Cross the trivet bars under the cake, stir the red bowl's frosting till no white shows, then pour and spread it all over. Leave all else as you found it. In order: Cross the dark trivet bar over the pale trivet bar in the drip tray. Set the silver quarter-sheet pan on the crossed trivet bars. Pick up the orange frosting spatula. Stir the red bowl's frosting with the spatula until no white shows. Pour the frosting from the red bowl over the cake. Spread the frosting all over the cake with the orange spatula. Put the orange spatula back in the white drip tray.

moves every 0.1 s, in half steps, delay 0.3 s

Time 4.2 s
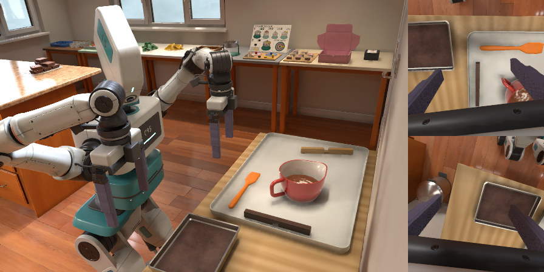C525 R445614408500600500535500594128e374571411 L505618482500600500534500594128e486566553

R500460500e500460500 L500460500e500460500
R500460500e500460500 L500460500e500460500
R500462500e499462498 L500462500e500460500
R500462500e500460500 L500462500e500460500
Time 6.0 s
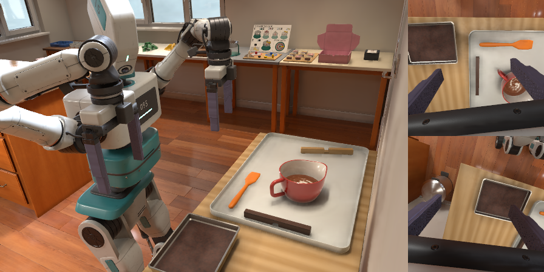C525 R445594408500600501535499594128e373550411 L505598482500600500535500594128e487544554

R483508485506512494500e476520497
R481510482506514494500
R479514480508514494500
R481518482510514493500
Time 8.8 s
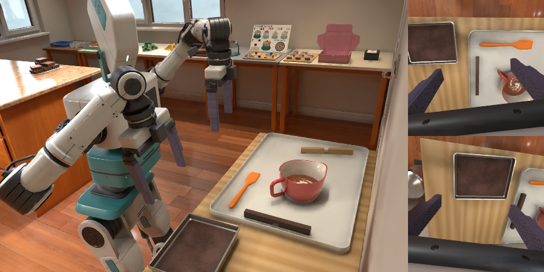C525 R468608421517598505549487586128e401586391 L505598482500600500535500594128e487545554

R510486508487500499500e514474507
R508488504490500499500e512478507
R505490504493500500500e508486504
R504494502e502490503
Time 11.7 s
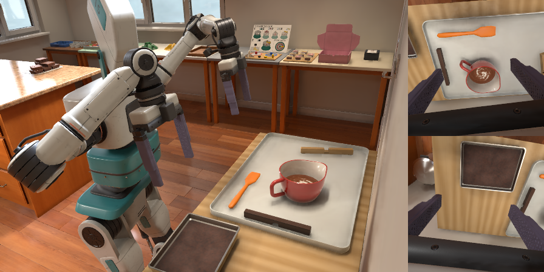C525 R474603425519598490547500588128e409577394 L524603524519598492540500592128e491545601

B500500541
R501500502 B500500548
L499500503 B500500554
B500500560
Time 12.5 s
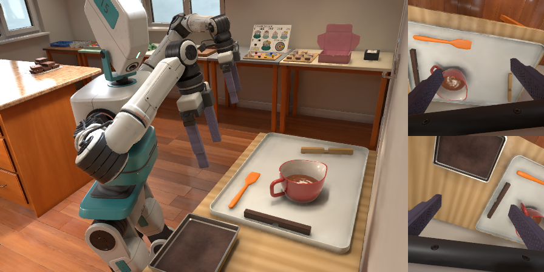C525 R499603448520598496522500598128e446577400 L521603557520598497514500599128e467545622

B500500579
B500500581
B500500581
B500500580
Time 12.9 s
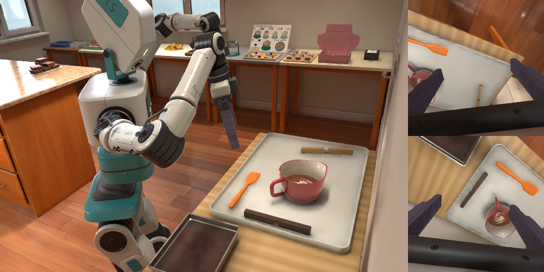C525 R516603472521598501498500600128e475577414 L511603583520598502489500599128e444545634

B500500579
B500500577
B500500573
B500500569
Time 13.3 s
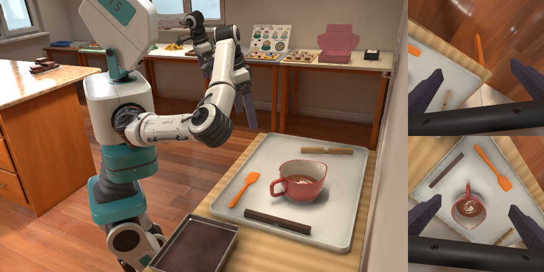C525 R526603502520598506474500596128e501577435 L495603608519598507465500594128e417545640

B500500564
B500500558
B500500552
B500500546
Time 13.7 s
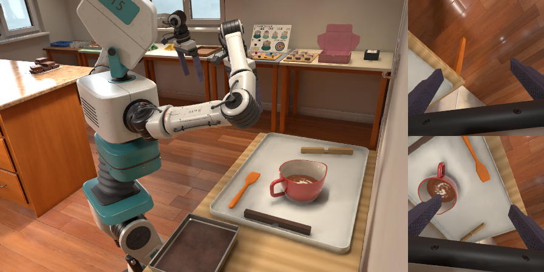C525 R529603531518598510452500588128e519577458 L473603627517598511444500583128e392545640

R501500497 L501500497 B500500539
B500500531
L502498499 B500500522
B500500514
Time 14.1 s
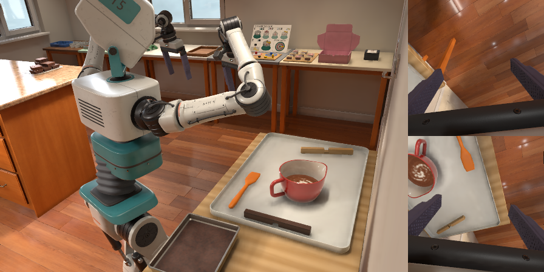C525 R528603546517598512441500581128e528577475 L461603635516598513434500575128e376545637

R501500497 L502500499500502500500
B505500500
B516500497
B529500496
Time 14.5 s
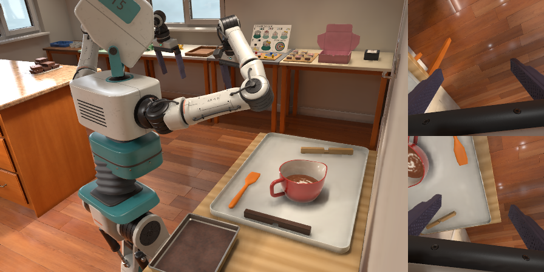C525 R527603552516598513437500578128e531577481 L456603637515598514431500572128e371545636

B540500495
B549500493
R501500502 B555499492
B560499491
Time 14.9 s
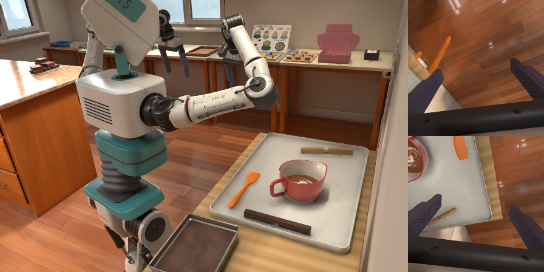C525 R535603558516598513438500579128e538577487 L465603645515598514432500573128e380545645

B563499490
B564500490
B561500491
B556500492
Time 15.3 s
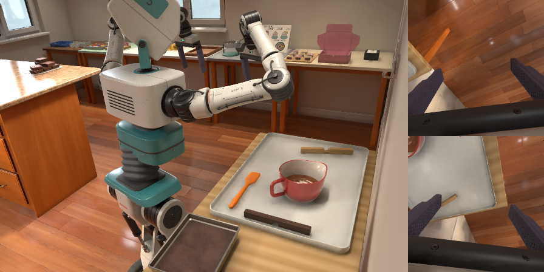C525 R554603574517598513441500580128e555577503 L486603662516598513434500575128e401545664

B549499493
B541499494
B531500495
B519500497
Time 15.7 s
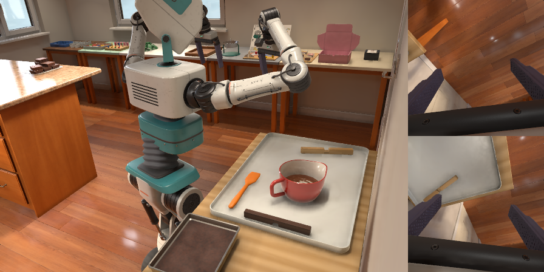C525 R574603590517598512443500582128e571577518 L509603680516598513436500577128e422545683

B507500498
B501500495
B500500487
B501500477
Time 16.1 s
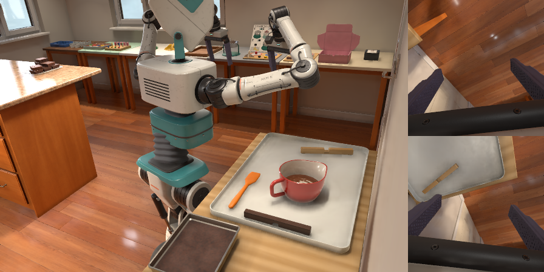C525 R580603594517598512444500583128e578577523 L515603685516598513437500578128e430545690

B502500467
R501500497 L502500499 B503500458
B503500450
L502500499 B503500443
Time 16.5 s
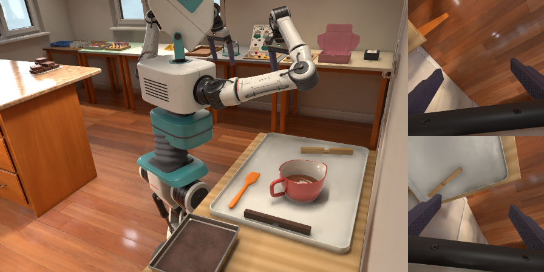C525 R580603586518598511449500586128e574577515 L521603681517598512442500582128e438545691

L502500499 B504500437
B504500431
R501502497 L502500499 B504500427
B504500424
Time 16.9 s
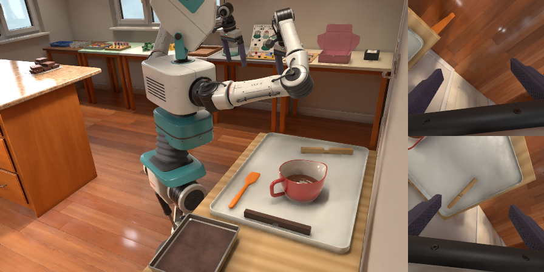C525 R580603565520598508465500594128e562577496 L539603668519598509457500590128e458545693

B505500422
B505499421
B504499422
B504500423
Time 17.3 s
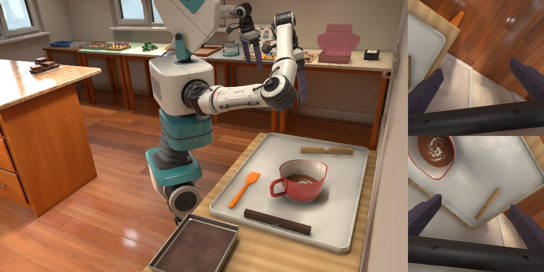C525 R575603537521598503487499599128e540577475 L559603648520598504479500598128e486545691

B504500426
B504500430
R501500502 B504500436
B503500442
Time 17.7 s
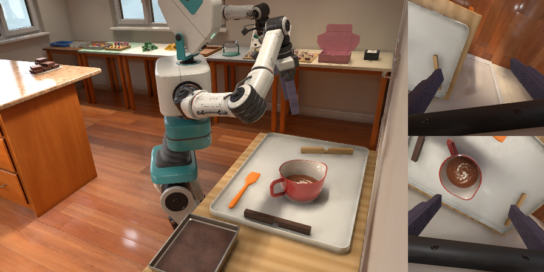C525 R562603511521598498511499599128e514577459 L573603622520598499503500600128e513545681

B503499449
L498500501 B502500456
B502500465
R501498502 B502500474
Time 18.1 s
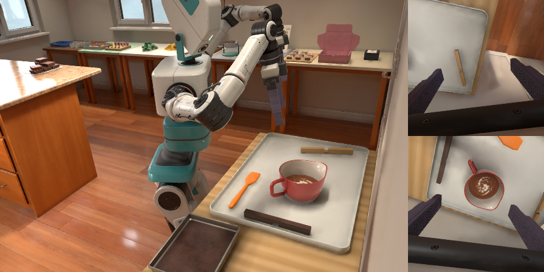C525 R549603494520598494529499596128e493577451 L580603601520598496521500598128e532545670

B501500484
R503500501 L501500502 B500500493
hold
L499500503
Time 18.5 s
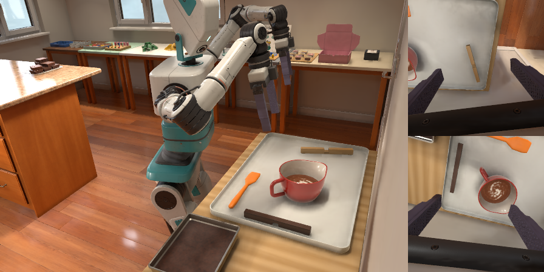C525 R542603487520598493537499593128e482577449 L582603591520598494529500596128e539545664

hold
hold
hold
R497524492501502502460e482502495 L509520496501500502460
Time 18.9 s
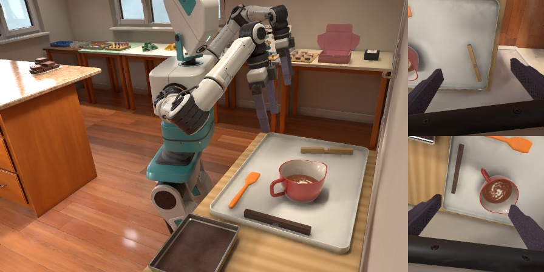C525 R542603487520598493537500593128e482577449 L582603591520598494529500596128e539545664

R494552484503502505460e471514488 L519544489501498504460
R493578476504504507460e466530484 L533566481502496506460
R491598468504506509500 L542580477503496508460
R487612463504506509460 L548590475501496509460
R487618463504506509460 L552596473501494509460
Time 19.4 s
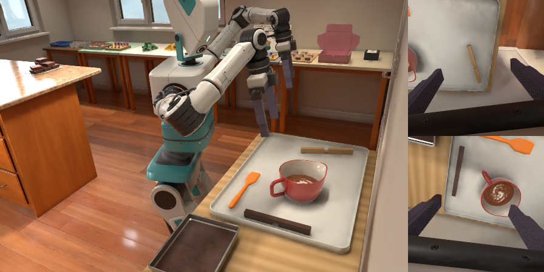C525 R542611484517598494539499592125e477581447 L585610589518598494528500596116e544548660

R487618463505506511471 L553600472503494508478e543546445
R487618463505506511500 L553602472503496508500e541550442
R488616464504506509500 L550600471501496509500e539560443
R490610471503506508500 L550600474500496507500e534566443
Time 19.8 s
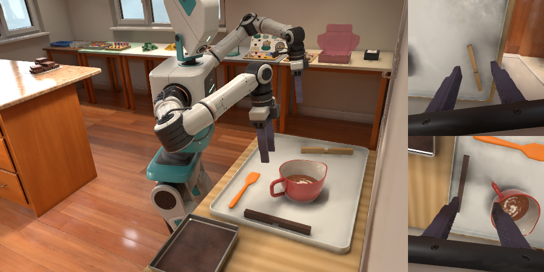C525 R539639475508600497544500590045e469591444 L597633583510600498524500597044e554558649

R492596477503504505500 L547598476501496504500
R493580483502504503500 L539594479501496504500
R496564491 L529582483501496504500
R499546496 L523570487
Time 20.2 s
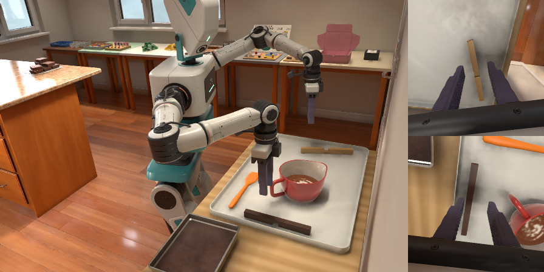C525 R536661469501600499547500588045e465596443 L607653578503600499522500598044e562572636

R499524498500500500500 L514554493500500500500
L506540498500500500500
L502522499
hold
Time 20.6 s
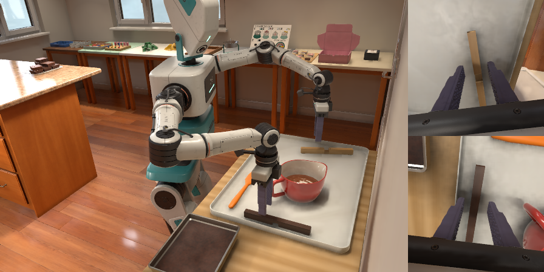C525 R536674467500600500548500588045e465598443 L612670574500600500520500598044e564585628

hold
hold
R503514498500500500496 L506514501
R507528496 L507528500
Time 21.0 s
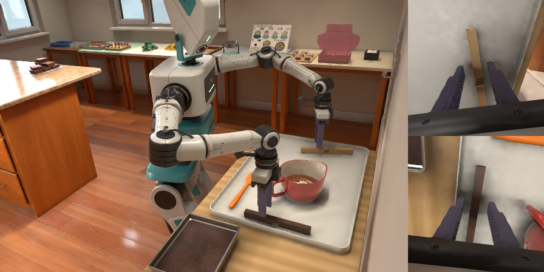C525 R536674467500600500548500588045e465598443 L613674574500600500520500598044e564586628

R505536497 L504536499
R502534499 L503532501
R500526500 L500526500
R500520500 L500520500
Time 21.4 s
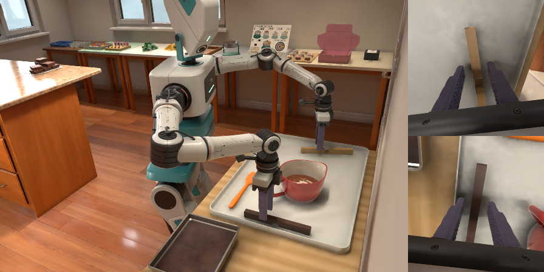C525 R537679467500600500548500588045e466599443 L614679574500600500520500598044e565590627

hold
hold
R500500500500500500460 L500500500500498500460
L500500500500498500460
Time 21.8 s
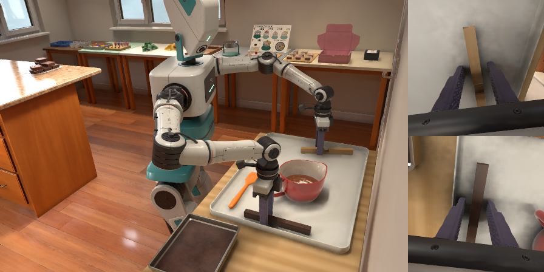C525 R537684467500600500548500588041e467600444 L614684574500600500520500598044e565593626

L500500500500500500460
L500500500500500500468
hold
hold
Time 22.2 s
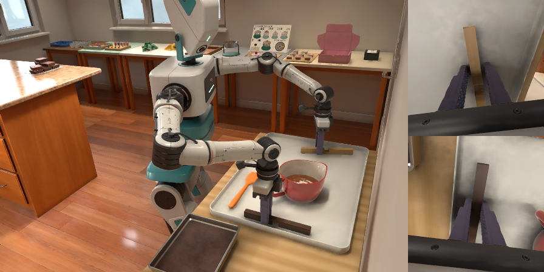C525 R537684467500600500548500588018e467600444 L614684574500600500519500598017e565593626

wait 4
R501478502 L497476499
R502454503500502500500 L489454495500496500500
R506432516500506500500 L463448484500486500500e496448508
R512418528500508500500 L433454472501474502500
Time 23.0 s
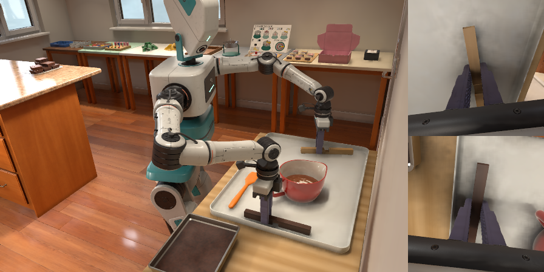C525 R537682467500600500548500588018e467600443 L614682574500600500519500598017e565591627

R522414548500510500500 L413470467501468502500
R529420565500514500500 L405488462500466500500
R536434579500518500500e572474514 L411504463500468500500
R540446589500520500500e584474521 L420514467499472503500
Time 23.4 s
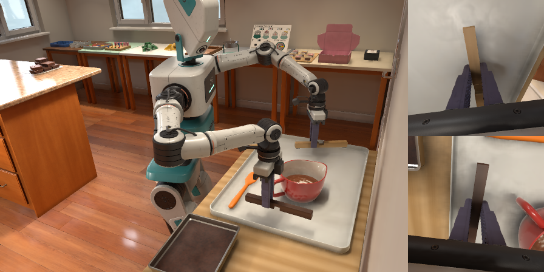C525 R540663475500600500555500584018e470597444 L598672568500600500499500600017e563580628

R544460595501520502500e588474528 L433524472499476503500
R545472597502520499500 L447530478500480500500
R542480592502520499500 L464532486500486500500
R538486585502518499500 L480534492498492501500
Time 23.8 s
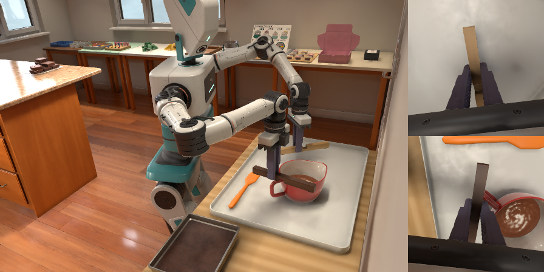C525 R548653492500600500565501576018e488591448 L583675561500600501480499598017e561575625

R532492573502514499500 L491530497498496501500
R527496559502512499500 L497522499
R520498544502510499500 L499510498
R515498533500506500500
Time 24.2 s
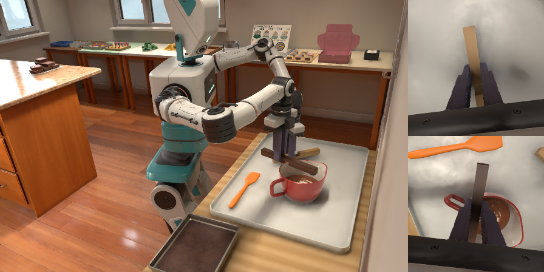C525 R557649511500600500575500566018e505589457 L577682559499600500473500596017e561577622

R508498519
hold
R501500497501502497500
R501500497
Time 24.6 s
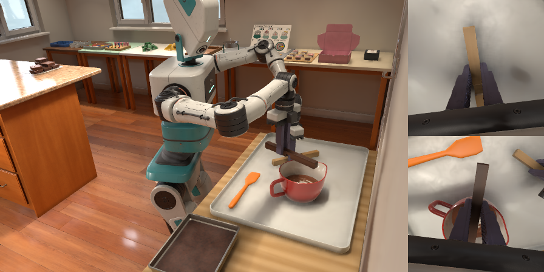C525 R560649518499600500578501563018e511588462 L577684559500600500473500596017e561578622

R500500500500500500500
L500502500500500500521
hold
hold
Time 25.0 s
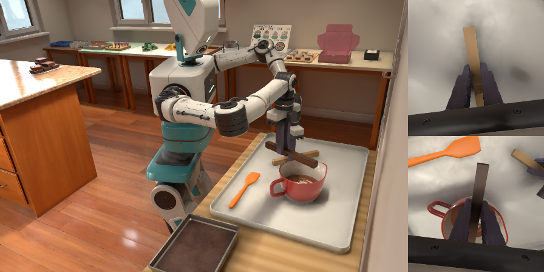C525 R560649518500600500579500562018e510588462 L577684559500600500473500596017e561578622

hold
L501496502
L501476502
L501454504500500500506e493468512
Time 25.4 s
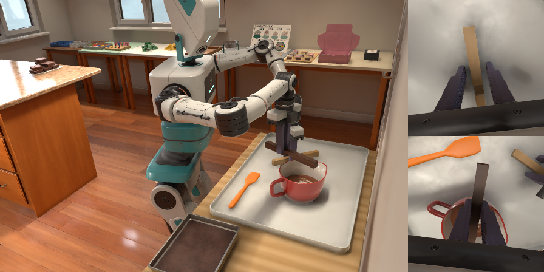C525 R560649518500600500578500562018e511588462 L577684559500600500473500596038e561578622

L506434520498500504500e494460531
L511422541498500508500
L518420563497500514500
R502498503 L524426580496500515500
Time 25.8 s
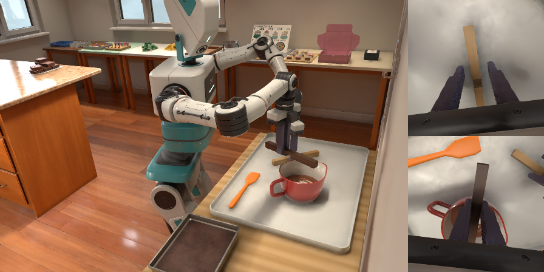C525 R560649518500600500578500562018e511588462 L578675561499600500473500596044e560572625

R510498522500504500500 L525432589496500515500
R520498544500510500500 L525436592497500517500
R531502568500516500500 L527440595497500517500e487494571
R539506587500520500500 L529442594497500517500e485494560
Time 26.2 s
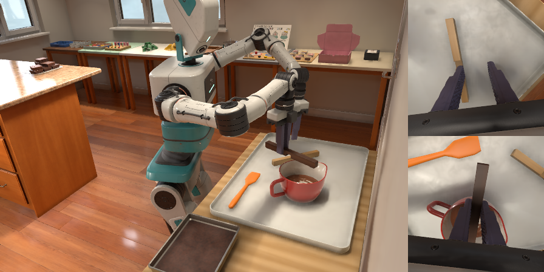C525 R561649520500600500579500561018e512588463 L583658578489599496473501596044e560567645

R545512600499522498500 L524444587497500517500
R548518605499522498500 L522450579498500516500
R548530605502520499500 L521456568499500513500
R545540600502520499500 L517462554498500511500
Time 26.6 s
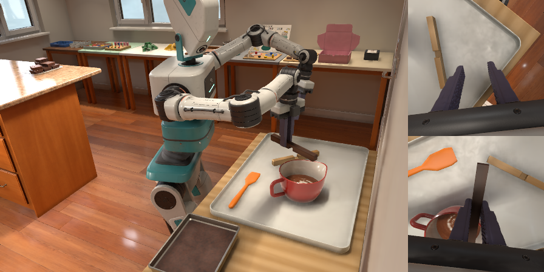C525 R569650538500600500587501549018e525587478 L589645598476597493472501596044e557567659

R540550589501520497500 L511470541498500508500
R534558576501516497500 L507480529499500506500
R525560555501512497500 L504490514
R519558536501508497500
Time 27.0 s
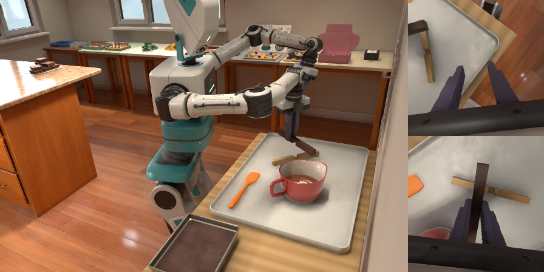C525 R579659560499600499594501535018e536591499 L592636610468594490472500596044e555568664

R511548519502506499500
R506538508 L500500500
R502520503
hold
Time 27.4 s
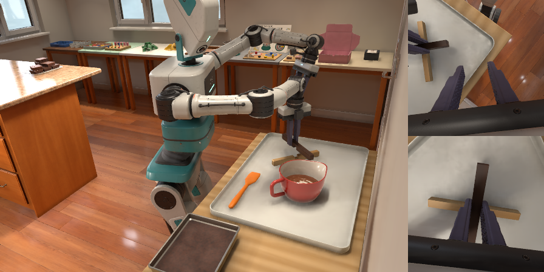C525 R583671569500600500596500528018e538598510 L593635612467594490472500596044e555568664

hold
hold
R499510498
R497520499
R497524499
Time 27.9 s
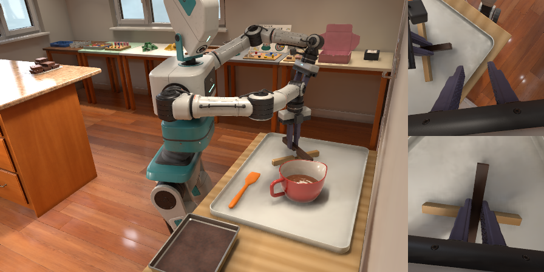C525 R583673570500600500596500528018e538599510 L593635612467594490472500596044e555568664

R500526500
R500526500
R500524500
R500520500
